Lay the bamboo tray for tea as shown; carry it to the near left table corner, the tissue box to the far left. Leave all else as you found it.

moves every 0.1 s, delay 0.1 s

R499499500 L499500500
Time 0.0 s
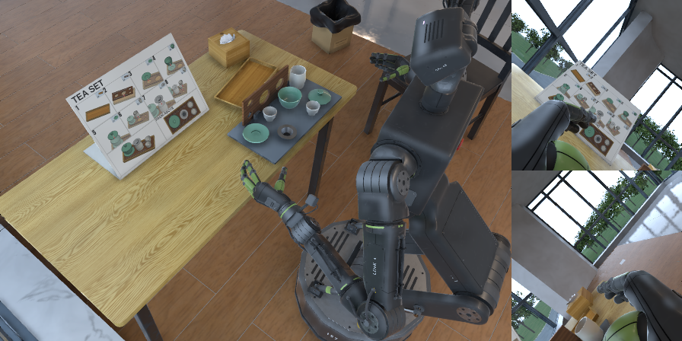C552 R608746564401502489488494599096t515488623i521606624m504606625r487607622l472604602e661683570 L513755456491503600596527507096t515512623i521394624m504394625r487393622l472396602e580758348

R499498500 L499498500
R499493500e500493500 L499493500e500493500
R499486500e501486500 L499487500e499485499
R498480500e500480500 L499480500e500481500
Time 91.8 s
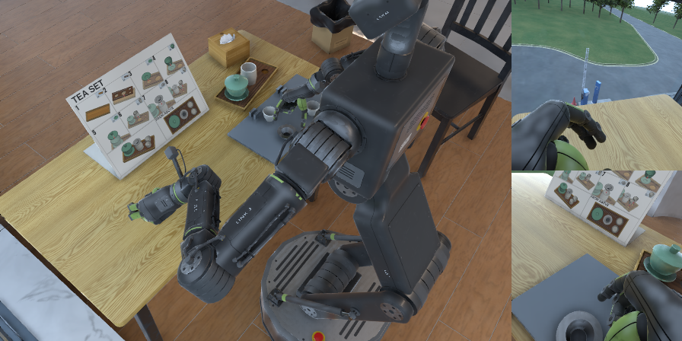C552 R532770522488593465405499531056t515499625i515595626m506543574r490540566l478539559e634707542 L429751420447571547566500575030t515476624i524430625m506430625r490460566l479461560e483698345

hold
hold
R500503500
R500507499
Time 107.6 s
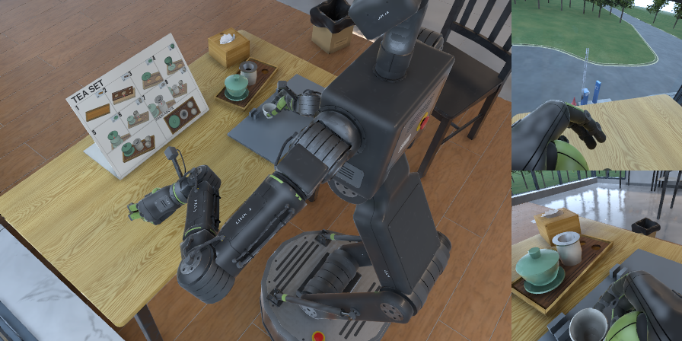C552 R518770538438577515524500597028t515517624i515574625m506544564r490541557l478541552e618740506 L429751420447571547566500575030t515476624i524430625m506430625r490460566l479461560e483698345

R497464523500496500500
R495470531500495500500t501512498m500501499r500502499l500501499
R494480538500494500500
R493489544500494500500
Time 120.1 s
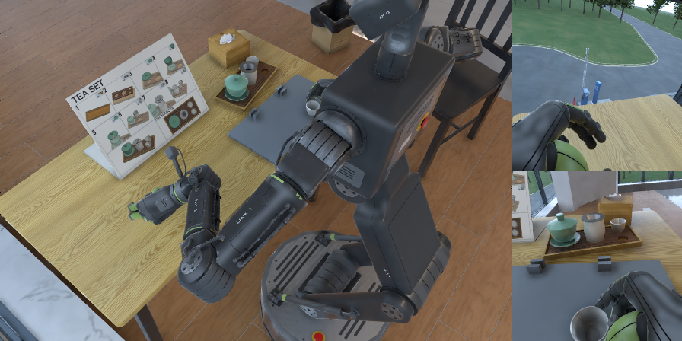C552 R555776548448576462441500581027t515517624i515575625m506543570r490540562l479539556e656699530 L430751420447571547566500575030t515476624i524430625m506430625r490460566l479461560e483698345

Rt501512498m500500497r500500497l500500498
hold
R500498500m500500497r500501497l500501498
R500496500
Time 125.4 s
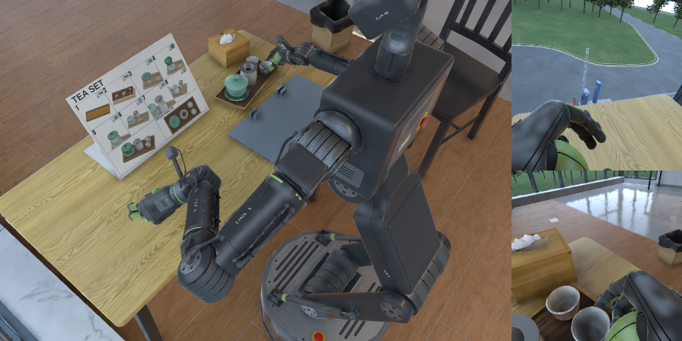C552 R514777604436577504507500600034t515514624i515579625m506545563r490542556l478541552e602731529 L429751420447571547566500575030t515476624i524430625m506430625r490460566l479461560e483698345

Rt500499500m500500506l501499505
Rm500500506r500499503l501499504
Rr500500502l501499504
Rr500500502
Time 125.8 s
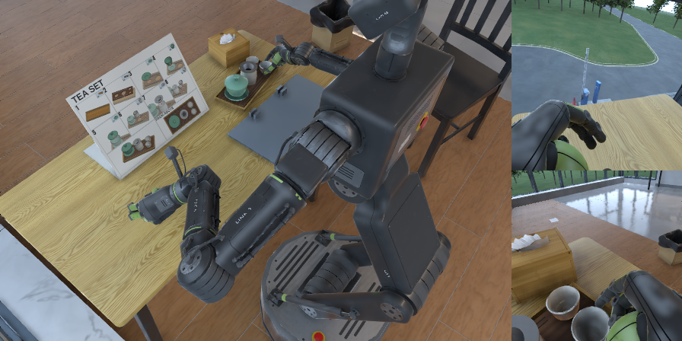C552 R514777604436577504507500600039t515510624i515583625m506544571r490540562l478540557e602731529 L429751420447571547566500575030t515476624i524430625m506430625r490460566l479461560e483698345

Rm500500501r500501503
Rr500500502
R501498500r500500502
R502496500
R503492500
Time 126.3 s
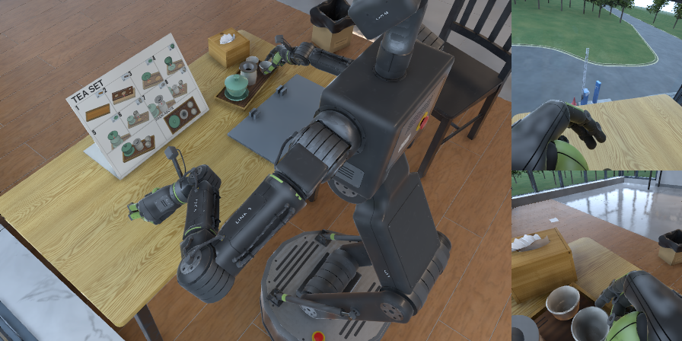C552 R514777604436577504507500600039t515510624i515583625m506544574r490540565l479539559e602730529 L429751420447571547566500575030t515476624i524430625m506430625r490460566l479461560e483698345

R505487499
R507480499
R508473499
R507467499
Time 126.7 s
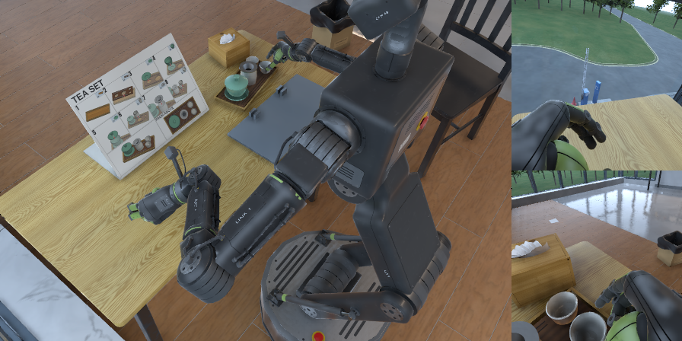C552 R516772604436577504507500600039t515510624i515583625m506544574r490540566l479539559e606730530 L429751420447571547566500575030t515476624i524430625m506430625r490460566l479461560e483698345

R506464500e513490510
R505463500e511489511
R502465500e507491509
R501473500e503493507
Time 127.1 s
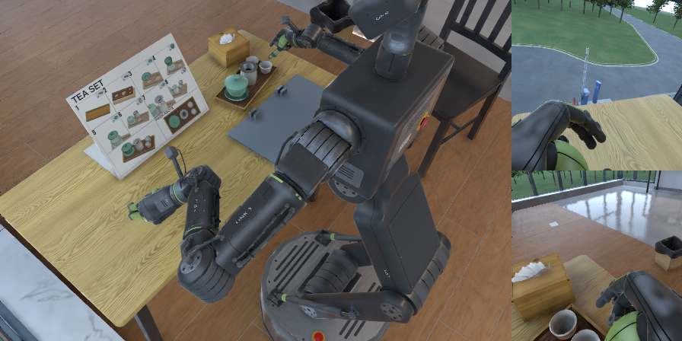C552 R518757604436577504507500600039t515510624i515583625m506544574r490540566l479539559e611726533 L429751420447571547566500575030t515476624i524430625m506430625r490460566l479461560e483698345

R501481500e502495505
R500489499e501497503
hold
R501498500
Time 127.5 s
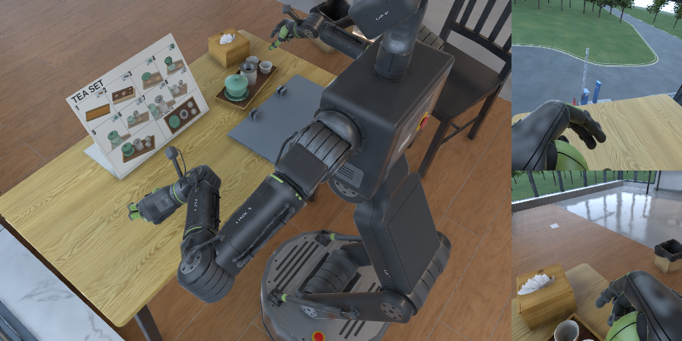C552 R518748603436577504507500600039t515510624i515583625m506544574r490540566l479539559e612724536 L429751420447571547566500575030t515476624i524430625m506430625r490460566l479461560e483698345

hold
R501499500
B502497502
B506490509
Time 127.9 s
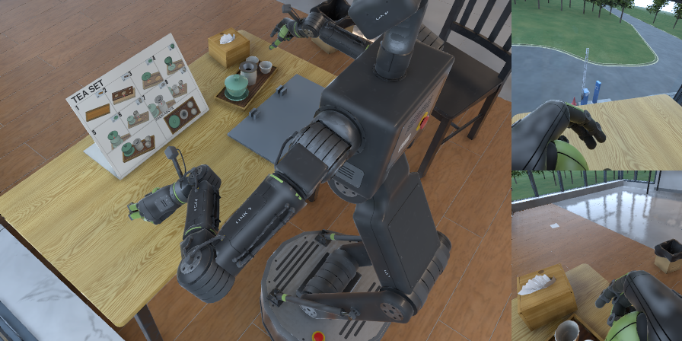C552 R518748604436577504507500600039t515510624i515583625m506544574r490540566l479539559e612724536 L429751420447571547566500575030t515476624i524430625m506430625r490460566l479461560e483698345

B512480518
B519469528
B525460535
B529453541
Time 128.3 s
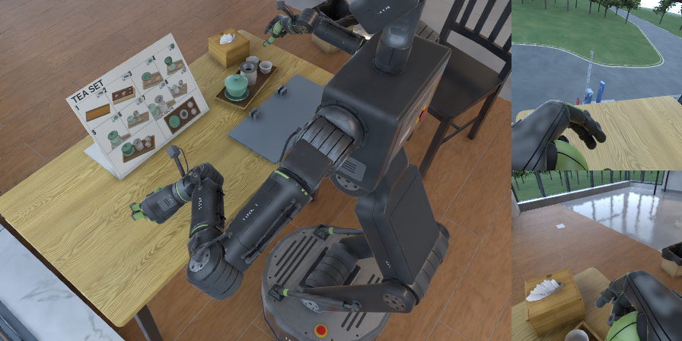C552 R511747609436577501502500600039t515510624i515583625m506544574r490540566l479539559e608724547 L431751421445570545562500578030t515476624i524430625m506430625r490460566l479461560e488699350

B532450545
B534447548
B534448547
B532450545
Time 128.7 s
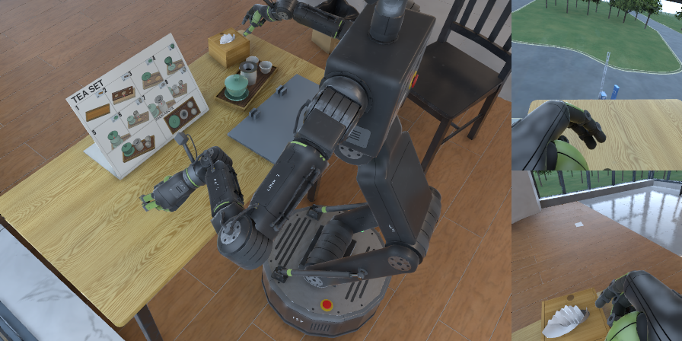C552 R489748625436577492488500599039t515510624i515583625m506544574r490540566l479539559e593724576 L436751428439571536551500586030t515476624i524430625m506430625r490460566l479461560e502698364

B529454542
B525460536
B520468528
B513479519
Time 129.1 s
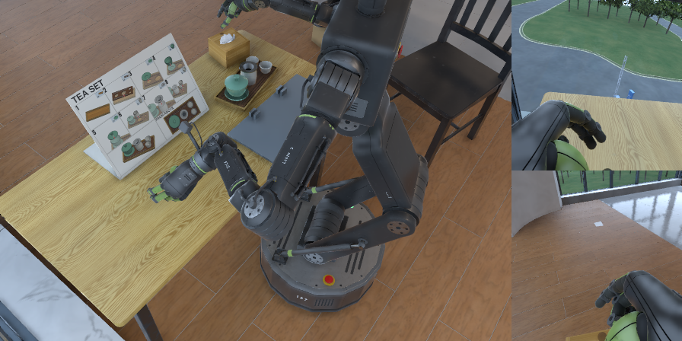C552 R466749637438577484475501597039t515510624i515583625m506544574r490540566l479539559e576724601 L439751435435571528540500592030t515476624i524430625m506430625r490460566l479461560e513698379

B506489510
hold
hold
hold
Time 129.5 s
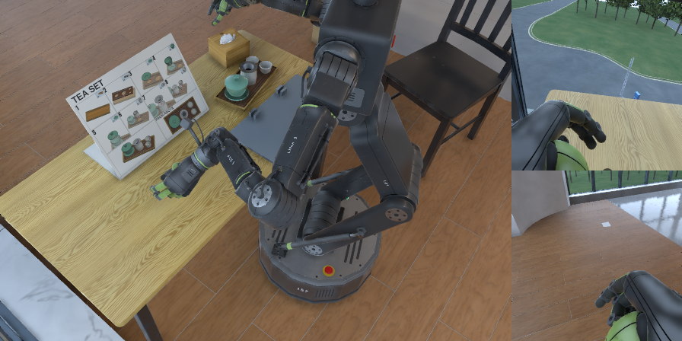C552 R460748639439577482472500596039t515510624i515583625m506544574r490540566l479539559e571724608 L440751436434571526536500593030t515476624i524430625m506430625r490460566l479461560e516698383

hold
hold
hold
hold
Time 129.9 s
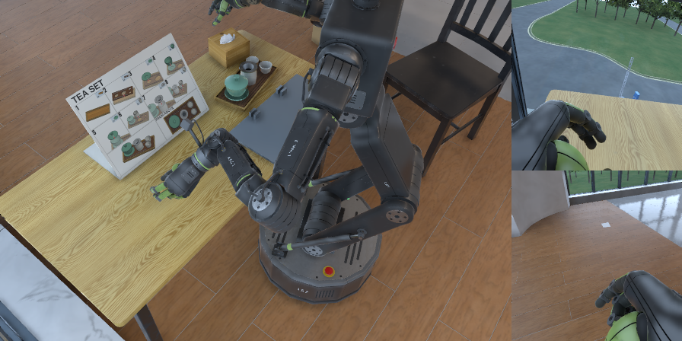C552 R460748639439577482472500596039t515510624i515583625m506544574r490540566l479539559e571724608 L440751436434571526536500593030t515476624i524430625m506430625r490460566l479461560e516698384

hold
hold
hold
Lt500502501i500496501m500499501
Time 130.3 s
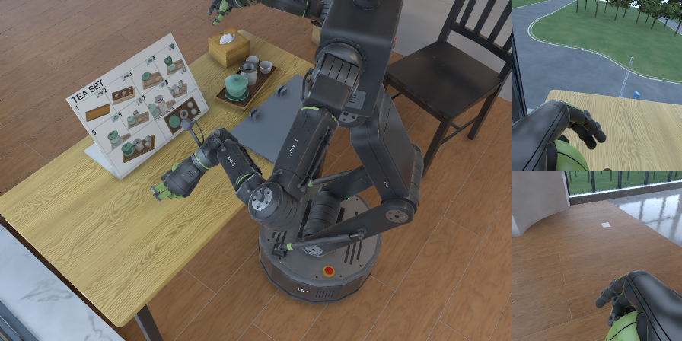C552 R460748639439577482472500596039t515510624i515583625m506544574r490540566l479539559e571724608 L440751436434571526536500593030t515476624i524430625m506430625r490460566l479461560e516698384

Lt500517502i501479499m500488501r499499505l500500502
Lt498536498i499458492m500466497r498488532l500500519
Lt499549488i498451485m499450488r496452548l497476542
Lt499543482i497460482m498455484r497416533l490436537
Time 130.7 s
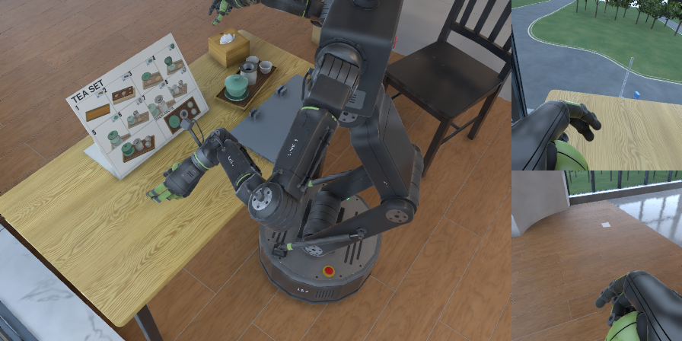C552 R460748639439577482472500596039t515510624i515583625m506544574r490540566l479539559e571724608 L440751436434571526536500593080t514500625i524401623m506409625r489457585l479462571e516698384

Lt499527484r500427511l488417506
Lt501512490m499487492l493438484
Lr501484492l500475484
Lt502502497m500497498r500491495l502493492
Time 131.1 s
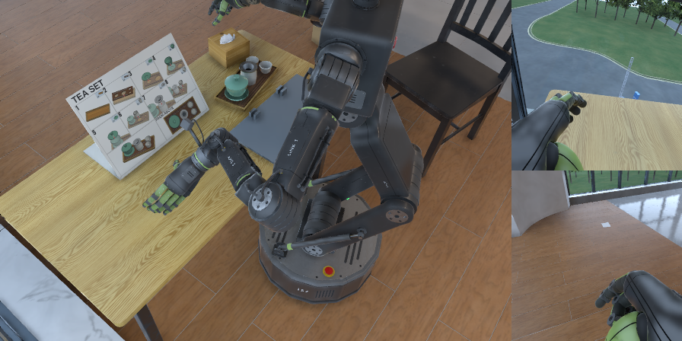C552 R460748639439577482472500596039t515510624i515583625m506544574r490540566l479539559e571724608 L440751436434571526536500593096t514535608i521370607m504371610r488377609l468379589e516698384

Rt500498501i500503500m500500502 Ll501496495
Rt500486500i501516497m499505515r500500503l500500502
Rt500469494i503528493m498530536r498510530l500500518
Rt498463488i505536487m498560538r496548548l496523542
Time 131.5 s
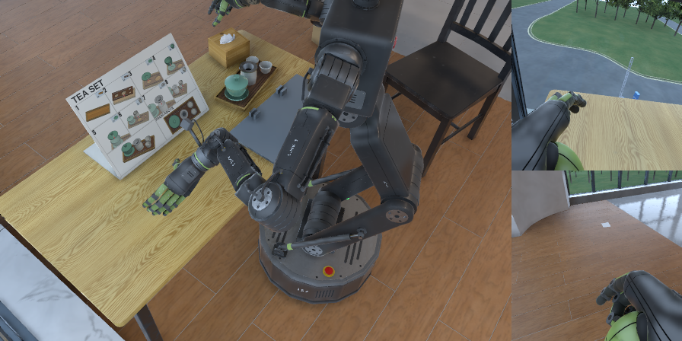C552 R460748639439577482472500596051t515503625i515592624m505546583r490540568l479539561e571724608 L440751436434571526536500593096t515536606i521370607m504370608r488369605l470375584e516698384

Rt499469484i505531485m499573521r494578537l492565537
Rt498482487i503520488m500561499r497574512l490584506
Rt501492492r502543494l491563484
Rt501496496m500513494r503519493l498528480
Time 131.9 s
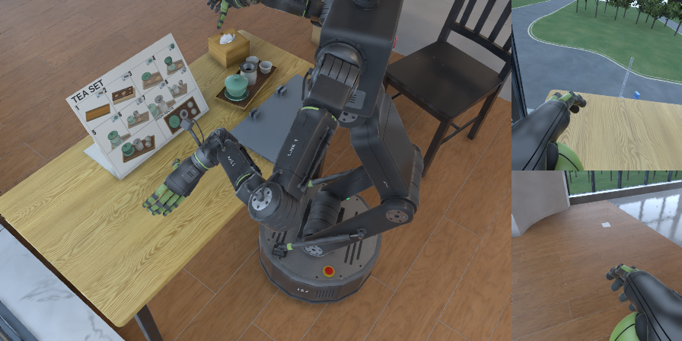C552 R460748639439577482472500596096t514466609i521628608m504624612r485616612l470610598e571724608 L440751436434571526536500593096t515536606i521370607m504370608r488369605l469375584e516698384

Rt502499499i500499501m500501500r502509496l501506494 Lt500499501i500501501m500502501r500502502l501502502
R503499499499501500500t501508507i500489509m500489509r500500503l503498502 L502499503500500499500t500492508i500511509m500511509r500511509l502509510
R505499498498501499500i500498502m500499501r500497503 L504499508501501498500t500491509i500502502m500501501r500506505l501504505
R510500495495503497500t500512507i500493504m500496501r500494504l502495505 L506500518502502496500t500489507i500505503m500503501r500505503l501502502
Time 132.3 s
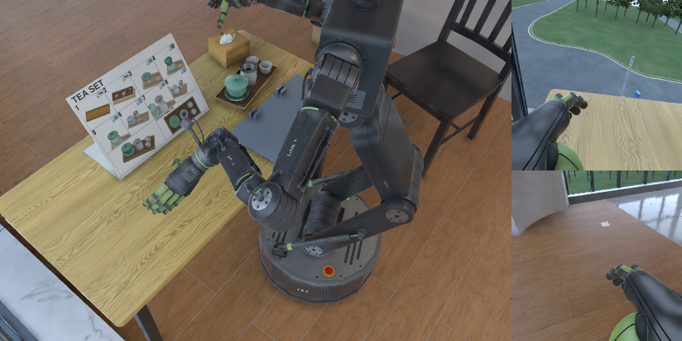C552 R460748639439577481473501596096t515468611i521624612m504625614r487626609l470621588e571724608 L440751437435571526537499593096t515533610i521375611m504375613r488375610l471381591e516699384

R516500492492505494500t500502501i500495503m500495503r500494504l501496503 L510500529502502494500t500498501i500505504m500505504r500504503l501502502
R521501490490507493500i500495504m500496504r500496503 L513501538503502492500i500504503m500505504r500504503
R525501489488508492500m500497504 L515501545504503490500t500502499i500503503m500504504e486525526
R527502488487508491500t500499500i501499501m500498502 L515501548504504489500t500500501i500502502m500503502l500501501e484524530
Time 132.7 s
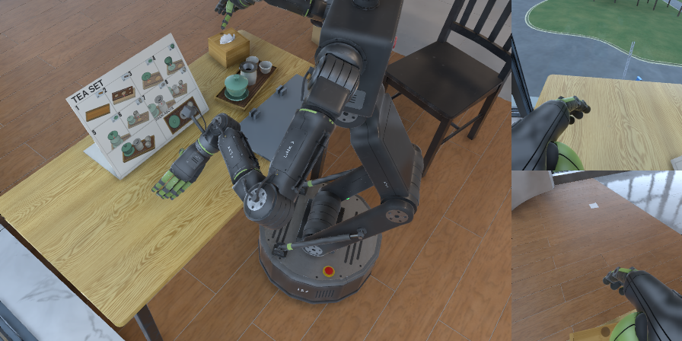C552 R468749635444579477482516597096t515473614i521619615m504621616r487620613l472613595e573724608 L444752451443576531539491592096t515528614i521380615m504379616r488380614l472383593e513706389

R527501487487509491500t500501501 L516501549503504489500t500498502e484524534
R527501486487509491500 L516502549504504489500e485523537
R526501487486508491500t500506503i500495503m500497501 L516502548504504489500t500497501i500504502m500502501e486521538
R527502487486508491500t500517507i499489505m500494502 L516502547504504489500t500486505i500509503m500505501e487519540
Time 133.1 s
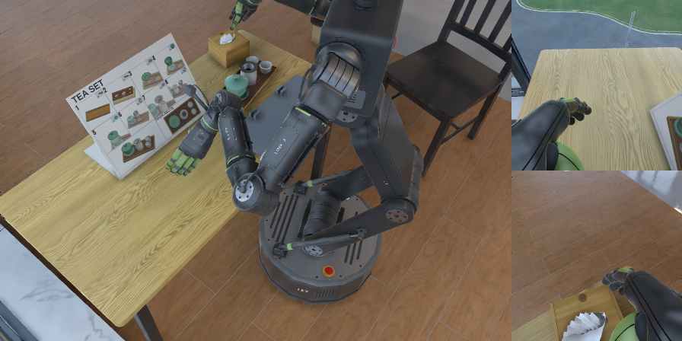C552 R480750629451581468498536593096t515474615i521619616m504619618r487620614l472613596e577724608 L451753473459582539542479588096t515526616i521381616m504381618r488380614l472384593e506716404

R527502487487508491500t500503501i500499500m500499500 L516502548504504489500t500499500i500500499m500499500e488517542
R527502487487508490500t500496498i500504498m500502499 L516502548504503489500t500502499i500497498e490514543
R527502487486509490500 L515502548504503489500e492511543
R526501487486509491500 L515502548504504489500e493509543
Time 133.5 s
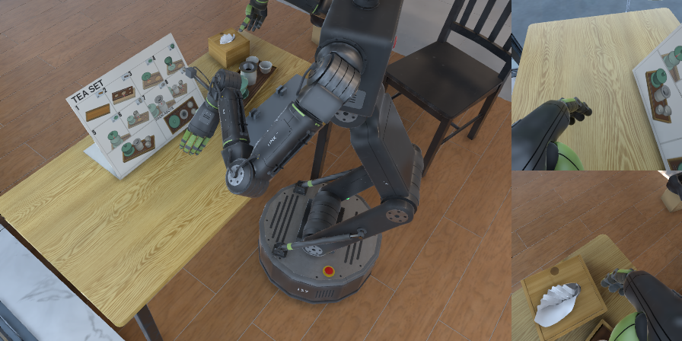C552 R492751624458580458516552584096t515478617i521617617m504618618r487620614l472613596e579725608 L458754495475585546542467585096t515523616i521383616m504381618r488380614l472384593e500724422

R526502486487508491500m500501500e510495505 L516502547504504489500i500499500e495508542
R526505486487508491500e515490510 L516502547504504489500e497506542
R524508488488507492500e515490509 L515501548505504489500e499503542
R518515490491505494500e514491507 L515502547505503489500e498500541
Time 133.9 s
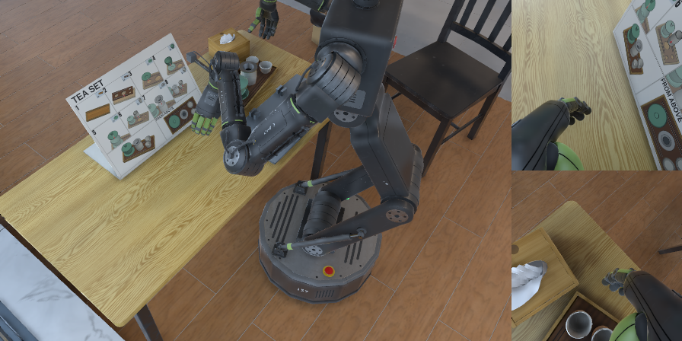C552 R503753618462576448534564569096t515475616i521618617m504619618r487620614l472613596e584723609 L465755517492585552540455580096t515524616i521381616m504381618r488380614l472384593e497727441

R511521492494504496500e512492505 L515502547504503489500e491491536
R505524493e507499500 L515502547504504489500e487484534
R501523494 L515502547504504489500e493487536
R499518496500500500500 L515503545504503489500e502492538
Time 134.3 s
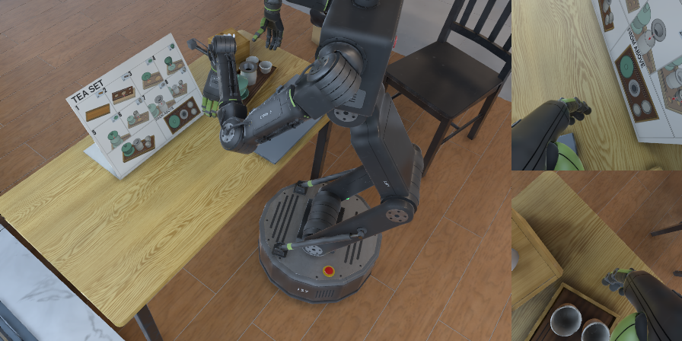C552 R507763615463574444541567562096t515475616i521618617m504619618r487620614l472613596e589721611 L471757539509582557536444575096t515524616i521381616m504381618r488380614l472384593e494724458

R500511497 L515503545504503490500e504491537
R501505498 L514506539504503492500e500487530
L511511531503503493500e496485521
L507516520502501496500e495488513
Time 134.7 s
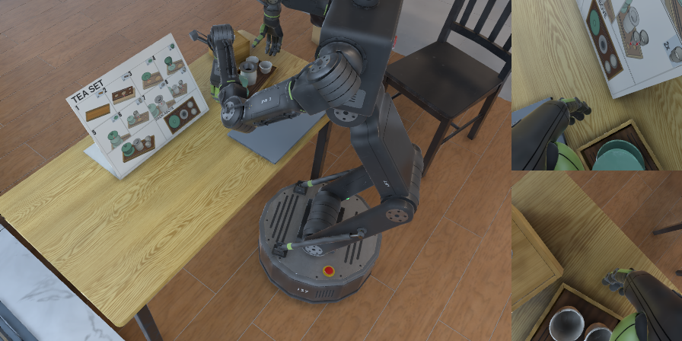C552 R507768615463574444541567562096t515475616i521618617m504619618r487620614l472613596e589722609 L478759558523576561530435570096t515524616i521381616m504381618r488380614l472384593e494719473

L504518510502500498500e496493506
R500498499 L502516503e497495502
L501511500e498496501
L501505499e499498502
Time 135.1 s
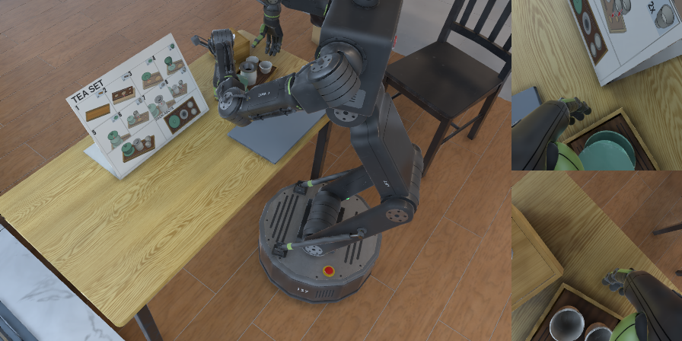C552 R507768615463574444541567562096t515475616i521618617m504619618r487620614l472614595e589722609 L479767563526574562529433568096t515524616i521381616m504381618r488380614l472384593e492715477

hold
hold
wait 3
R500498498 L500499497
hold
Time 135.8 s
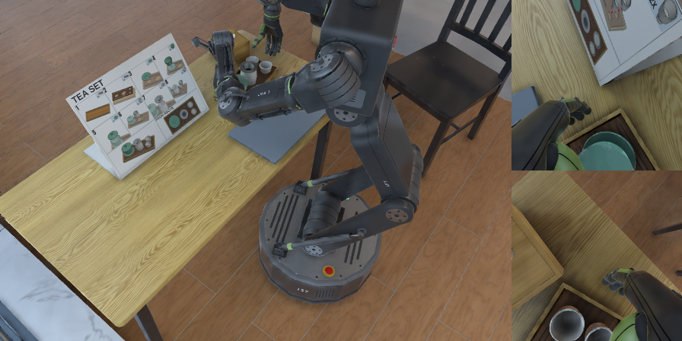C552 R507768615463574444541567562096t515475616i521618617m504619618r487620614l472614595e589722609 L479768563526574562529433568096t515524616i521381616m504381618r488380614l472384593e492715476

hold
hold
R499501497 L501501499
R498503496 L502505500e498497502
